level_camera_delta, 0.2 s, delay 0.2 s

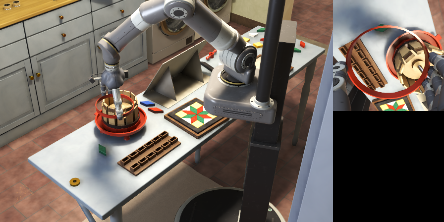R -216 1138 1647, -1 100 0, -31 -1 95, 152, tips 0 -95 175, 30 85 177, 0 90 177, -30 86 179. Base. Camera 2147, 0 58 81, 100 -1 0

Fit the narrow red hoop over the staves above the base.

R506483594500505499495t500523508i500483504m500489504r500493502 B500500500
